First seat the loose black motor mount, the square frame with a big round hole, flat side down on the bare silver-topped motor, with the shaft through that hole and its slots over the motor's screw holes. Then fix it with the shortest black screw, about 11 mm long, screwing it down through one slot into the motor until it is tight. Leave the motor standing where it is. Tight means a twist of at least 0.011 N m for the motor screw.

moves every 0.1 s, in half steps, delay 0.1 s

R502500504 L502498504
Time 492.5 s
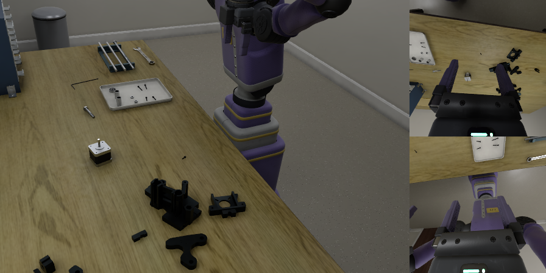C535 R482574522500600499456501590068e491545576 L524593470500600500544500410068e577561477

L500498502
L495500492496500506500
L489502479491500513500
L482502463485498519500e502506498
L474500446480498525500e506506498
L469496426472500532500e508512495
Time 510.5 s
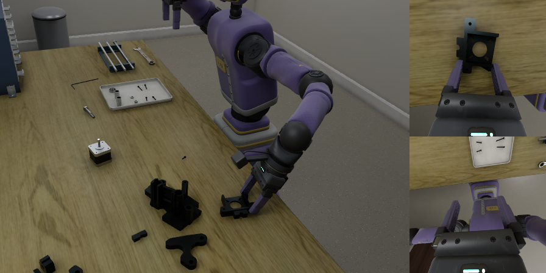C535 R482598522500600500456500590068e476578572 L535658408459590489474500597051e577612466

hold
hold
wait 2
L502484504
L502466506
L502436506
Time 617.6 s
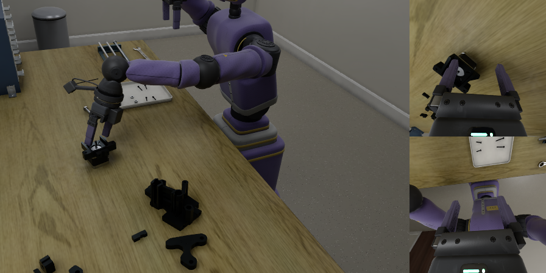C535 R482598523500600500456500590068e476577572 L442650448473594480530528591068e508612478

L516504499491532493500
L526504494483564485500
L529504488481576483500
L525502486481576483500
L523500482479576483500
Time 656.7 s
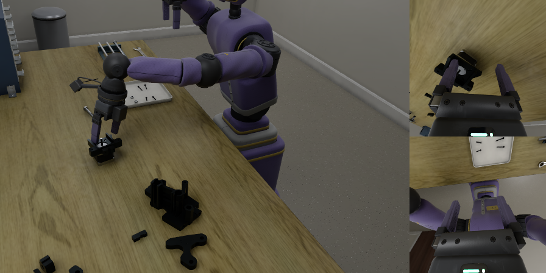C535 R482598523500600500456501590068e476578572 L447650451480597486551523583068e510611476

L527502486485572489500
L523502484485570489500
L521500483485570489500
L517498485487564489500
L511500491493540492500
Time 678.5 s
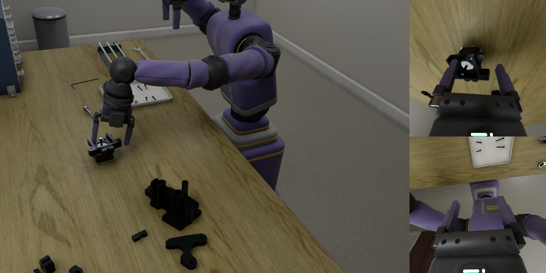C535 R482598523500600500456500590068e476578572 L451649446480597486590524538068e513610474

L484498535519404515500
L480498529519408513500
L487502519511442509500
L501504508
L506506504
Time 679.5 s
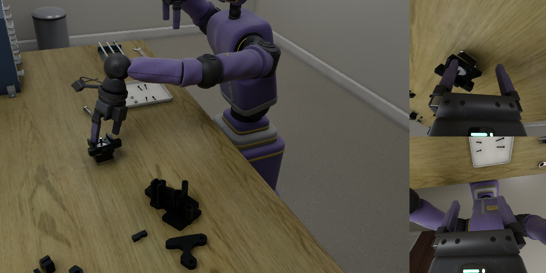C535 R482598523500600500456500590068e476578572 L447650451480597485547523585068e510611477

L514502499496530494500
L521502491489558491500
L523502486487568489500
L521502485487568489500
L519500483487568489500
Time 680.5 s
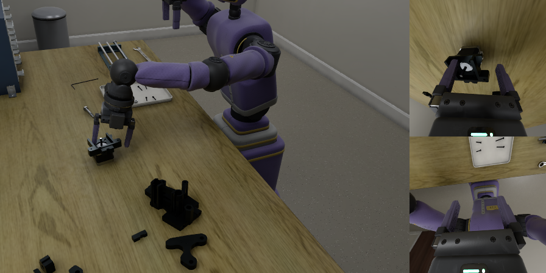C535 R482598523500600500456501590068e476578572 L452650445480597486594523524068e513611473

L504498506
L504494506
L504492506
L505492508502494502500
L499496520509460507500
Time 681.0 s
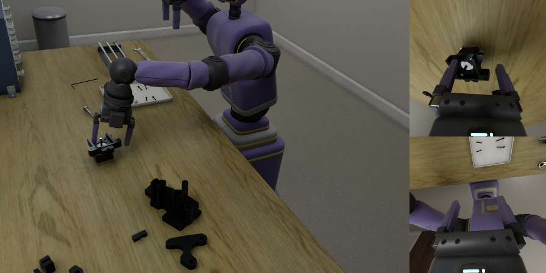C535 R482598522500600500456500590068e476578572 L452649445480597486594523526068e513610474

L490498533515420511500
L482498535519404513500
L480498529517408513500
L489502517511444509500
L501504508504480504500
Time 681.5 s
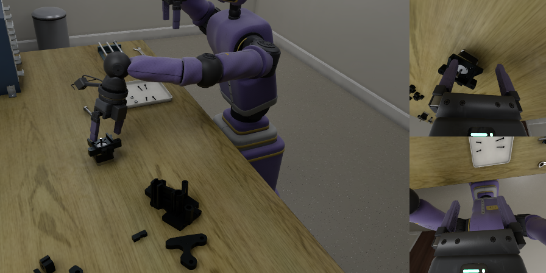C535 R482598523500600500456501590068e476578572 L447649451481597486550522584068e509610477

L506504506
L504504506
hold
hold
hold
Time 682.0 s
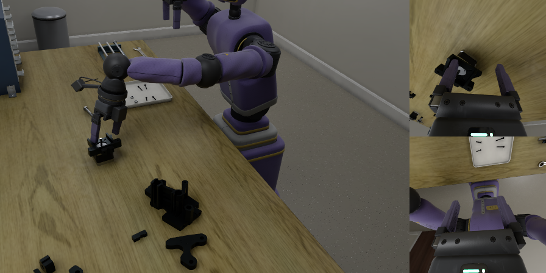C535 R482598523500600500456501590068e476578572 L447650451481597486548522585068e509611477

L514502499494530496500
L523504490489558493500
L525502486487566491500
L523502484487566489500
L519500483487566487500
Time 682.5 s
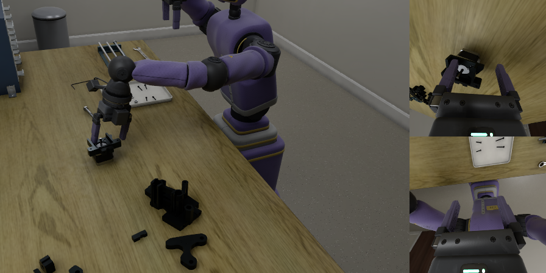C535 R482598523500600500456501590068e476578572 L450650448479597486582525552068e513611473

L517500483487562489500
L511500491491538493500
hold
hold
hold
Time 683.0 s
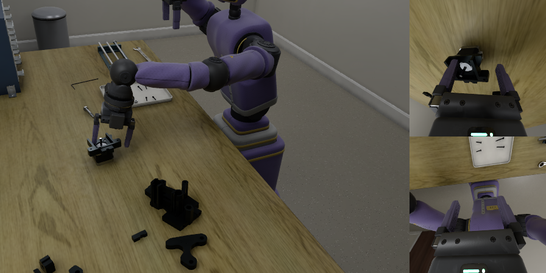C535 R482598523500600500456501590068e476578572 L452650445480597486594523524068e513611474

L504498506
L504494506
L504492506
L505492508500494502500
L499496520509458507500
L490498531517420511500
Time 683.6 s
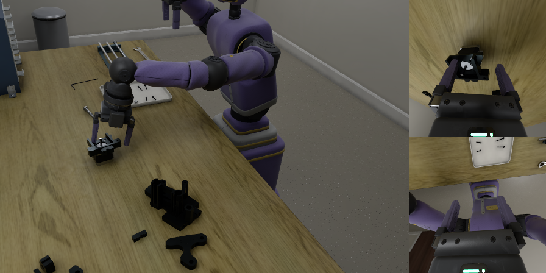C535 R482598523500600500456500590068e476578572 L451649445480597485592524530068e513610474

L482498533519404513500
L480498529517408515500
L491500519511444509500
L501504508504480504500
L504506506
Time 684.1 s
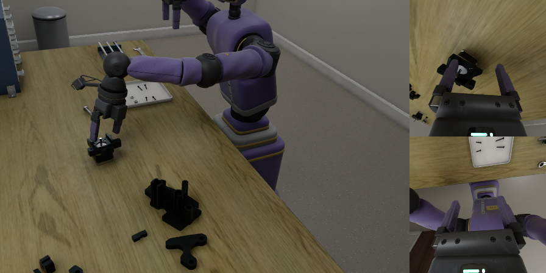C535 R482598523500600500456501590068e476578572 L447649451481597486550522584068e509610477

L504506506
hold
hold
hold
L514502499494530494500
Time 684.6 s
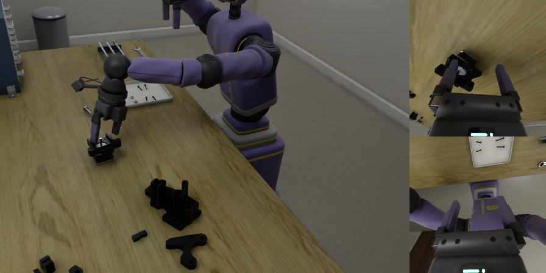C535 R482598523500600500456501590068e476578572 L447650451480597485548523585068e509611477

L523502490489558491500
L525502486487566489500
L523502484487566489500
L519502485487566489500
L515500483487562489500
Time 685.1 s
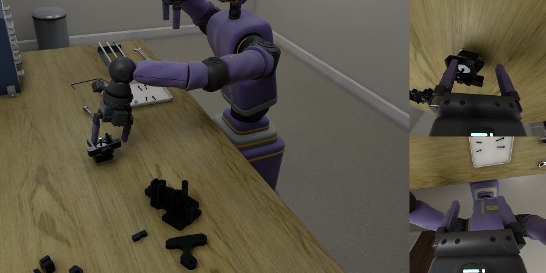C535 R482598523500600500456501590068e476578572 L451650447480597486588525540068e513611473

L511500491491538493500
L508502499498514496500
hold
hold
L504498504
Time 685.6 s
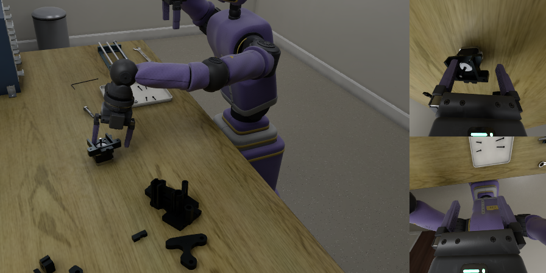C535 R482598523500600500456501590068e476578572 L452650445480597486594523524068e513611474

L504494504
L504492506
L505492510500492502500
L499496520507458508500
L490498531515420511500
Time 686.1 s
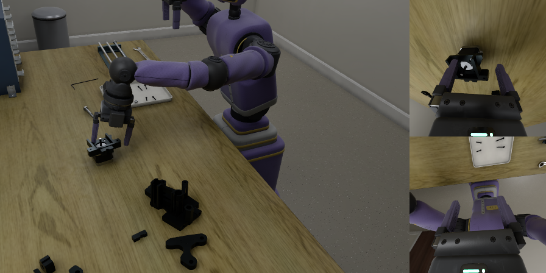C535 R482598523500600500456500590068e476578572 L451649446480597485590524537068e513611474

L482498535519404513500
L482498529519408515500
L489500519513442509500
L501504508
L504506506
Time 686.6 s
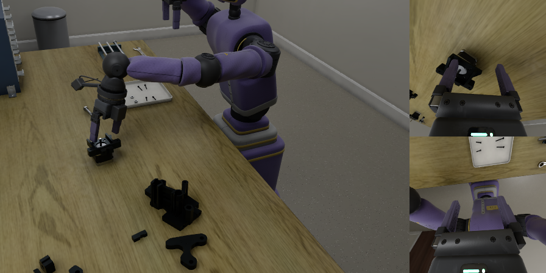C535 R482598523500600500456500590068e476578572 L447649451481597486548522585068e508611478

L506504506
L506502506
hold
L506502506500500500500
hold
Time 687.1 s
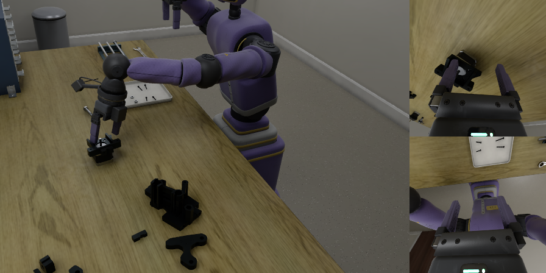C535 R482598523500600500456501590068e476578572 L447650451480597486548522585068e509611477

hold
L512502501496524496500
L520504495489550493500
L521502491489558491500
L521502489489558489500
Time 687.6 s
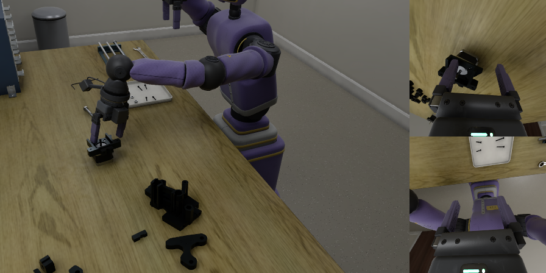C535 R482598523500600500456501590068e476578572 L449650449480597485571525566068e512611475

L519502487487560489500
L515500485489556491500
L512500493494534494500
L508502501
hold
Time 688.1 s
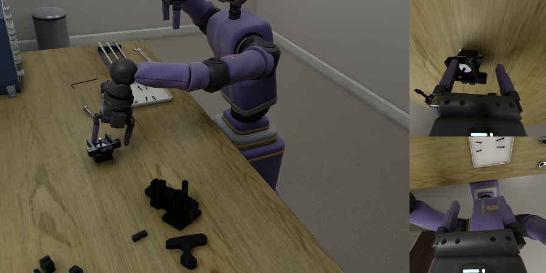C535 R482598522500600500456500590068e476578572 L451650446479597486591524533068e513611473

L506500506500500498500
L504500504
L504498504
L504494502
L504492502
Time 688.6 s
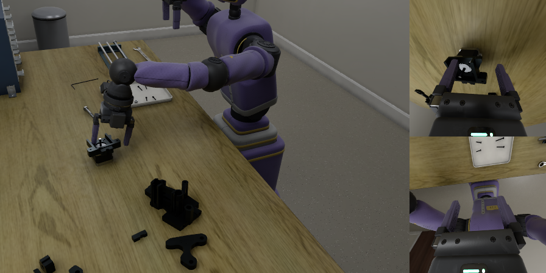C535 R482598523500600500456501590068e476578572 L451650445480597486592524533068e513611474

L504492506500496500500
L499494516506468506500
L494498526513438509500
L488498529515426511500
L486498525513428511500
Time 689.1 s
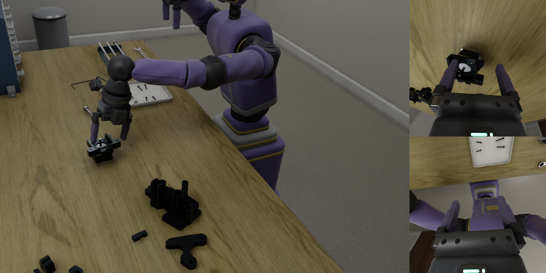C535 R482598523500600500456500590068e476578572 L449649449480597486571524567068e511611476

L493500514509456507500
L503504508502486502500
L506506506500498500500
L504506506
hold
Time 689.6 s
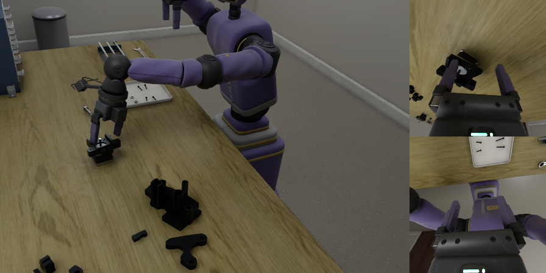C535 R482598523500600500456500590068e476578572 L447650450481597486555523580068e509611477

hold
hold
L514502497494532494500
L523502488487564491500
L525504482485576489500
L521502483485572489500
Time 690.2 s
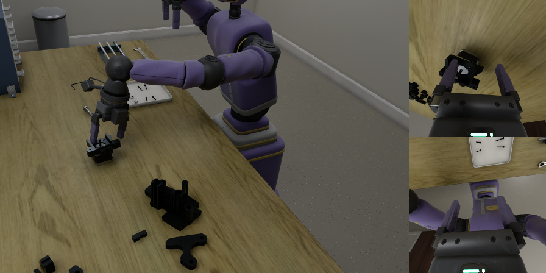C535 R482598523500600500456501590068e476578572 L450650448480597485578525558068e513611474

L513500491491544491500
L508500499498516494500
hold
hold
L504498504
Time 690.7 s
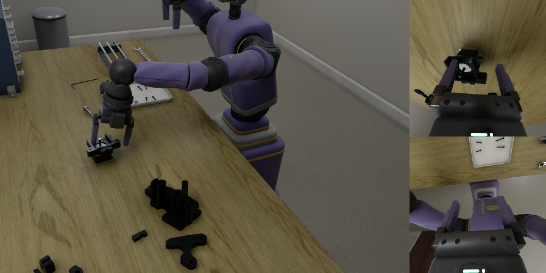C535 R482598523500600500456501590068e476578572 L451650445480597486591524533068e512611474

L504494502
L504492504
L503492508500494502500
L499494516506468506500
L494498526513438509500
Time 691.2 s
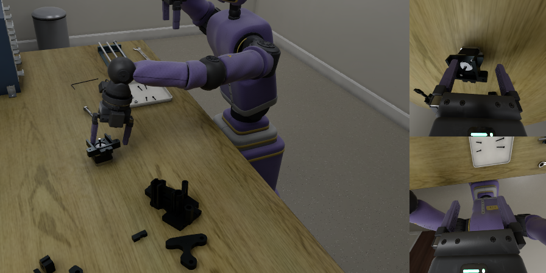C535 R482598523500600500456500590068e476578572 L451649445480597486589524539068e511611475

L490498529515426511500
L488498525513428511500
L493500514509456507500
L501504508502486502500
L504506506500498500500
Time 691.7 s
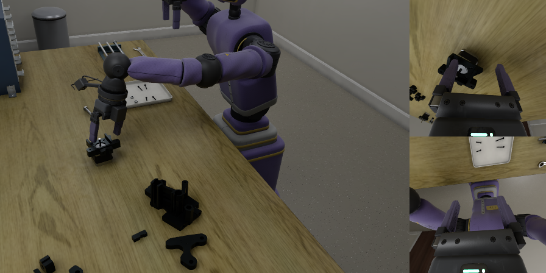C535 R482598523500600500456500590068e476578572 L447649450481597486554523581068e509611478

L506506506
L506504506
hold
hold
L516502497494534494500
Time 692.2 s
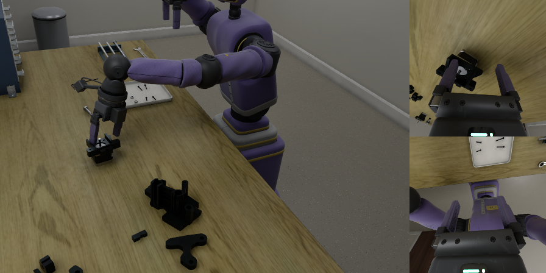C535 R482598523500600500456500590068e476578572 L447650450480597485554523581068e509611477

L525502488487568489500
L525502482485578487500
L521502483485574487500
L513502491491546493500
hold
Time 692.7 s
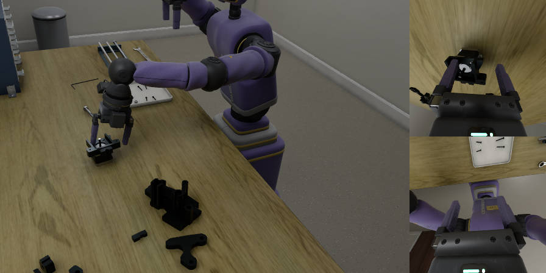C535 R482598523500600500456500590068e476578572 L451650445480597486591524533068e512611474

hold
L506502504500500498500
hold
hold
L506498504
L504494504
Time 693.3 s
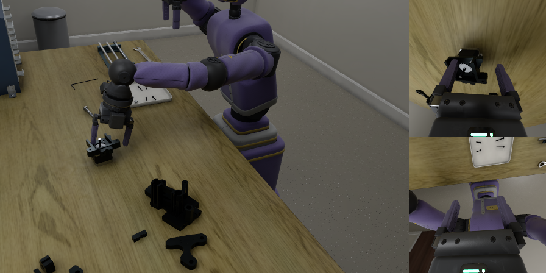C535 R482598523500600500456501590068e476578571 L451650445480597486592524532068e512611475

L504492504
L505492508500494500500
L501496518504468506500
L494498526511438509500
L488498527515426511500
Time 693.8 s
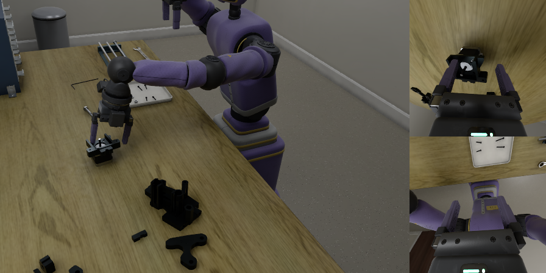C535 R482598523500600500456500590068e476578572 L450649446480597485584524548068e511611475

L486498525515428511500
L493500516509456507500
L503504508502486502500
L506506506
L506506506500500500500
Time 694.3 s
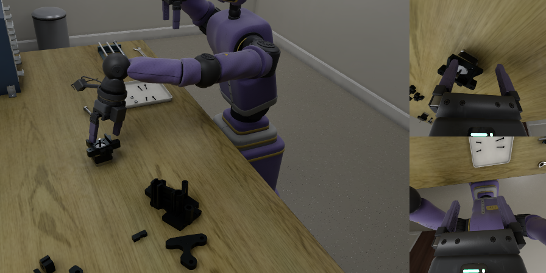C535 R482598523500600500456500590068e476578572 L447650450481597486555523580068e508611478

hold
hold
L514502499494532494500
L523502490487564491500
L525502484485576489500
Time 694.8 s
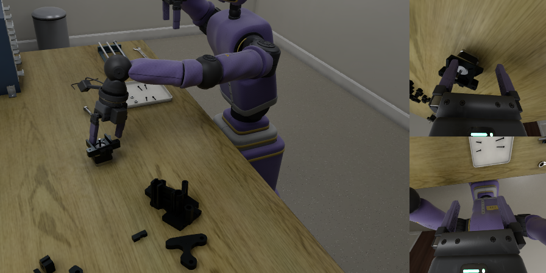C535 R482598523500600500456501590068e476578572 L449650448480597485573525564068e511611475

L521502483485572489500
L513500489491546491500
L508500499
hold
hold
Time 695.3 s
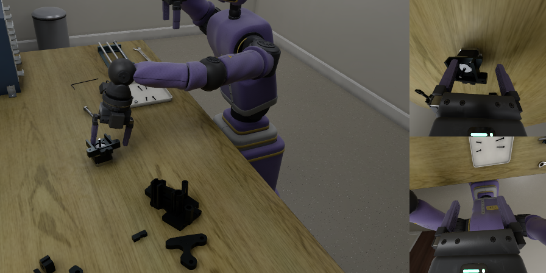C535 R482598523500600500456500590068e476578572 L451650445480597486591523533068e512611475

L504498504
L504494502
L504492504
L505492508500494502500
L501494516506468506500
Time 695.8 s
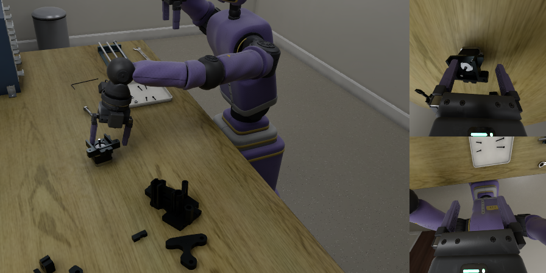C535 R482598523500600500456500590068e476578572 L450649445480597486591523535068e511611475

L496498524513438509500
L488500529515424511500
L488500525513430511500
L495500516509456507500
L503502510
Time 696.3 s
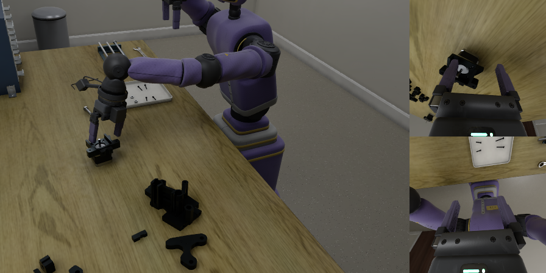C535 R482598523500600500456500590068e476578572 L447649450481597486555523580068e508611478

L504506506500498500500
L506506504
L506502506
L506502506
hold
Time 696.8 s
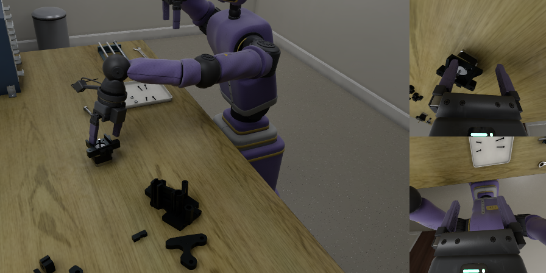C535 R482598523500600500456500590068e476578572 L447650450480597485555523581068e508611478

hold
L516502499494532494500
L523504490487564491500
L523504484485576489500
L521502483487572487500
L513500491491544491500
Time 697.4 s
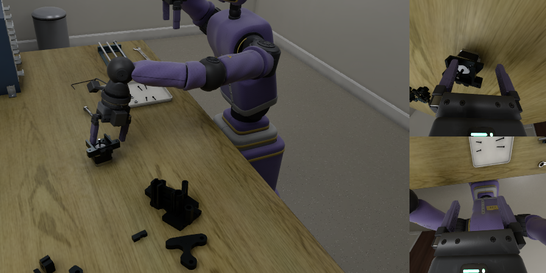C535 R482598523500600500456501590068e476578572 L450650446479597485585525546068e512611475

hold
hold
L506502506500502498500
hold
hold
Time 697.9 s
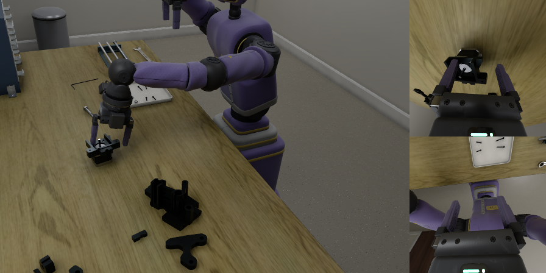C535 R482598523500600500456500590068e476578572 L451650445480597485591524534068e512611475

L504498504
L504494502
L504492504
L505492508500494502500
L501494518506466506500
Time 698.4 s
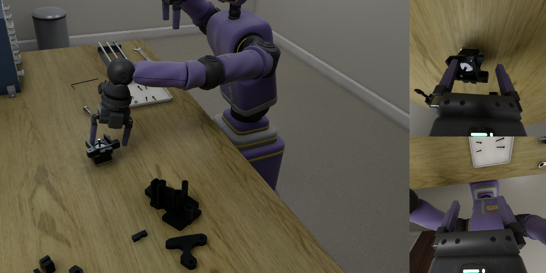C535 R482598522500600500456500590068e476578572 L450649444481597486591523534068e510611476

L494498524513438509500
L488498529515426511500
L488498527513428511500
L495500516509456507500
L503504508504486502500
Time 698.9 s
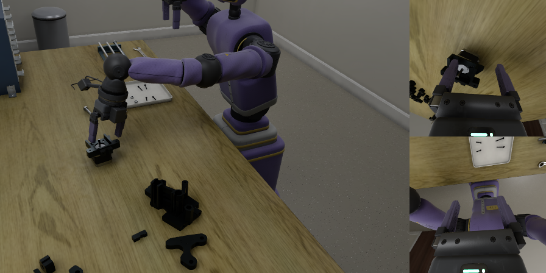C535 R482598523500600500456500590068e476578572 L447649449481597485559523577068e509611478

L504506506500498500500
L506506506
L506504506
hold
hold
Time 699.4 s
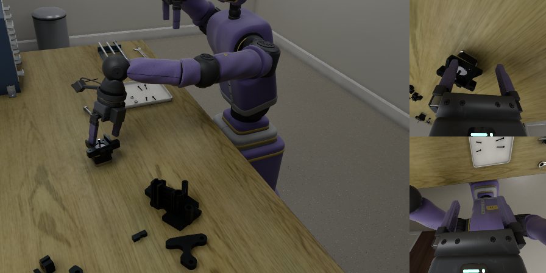C535 R482598523500600500456501590068e476578572 L446650450480597485554523581068e508611478

L510504501498514498500
L516506499494528496500
L516506497492534495500
L516506495493536492500
L516504495493538492500
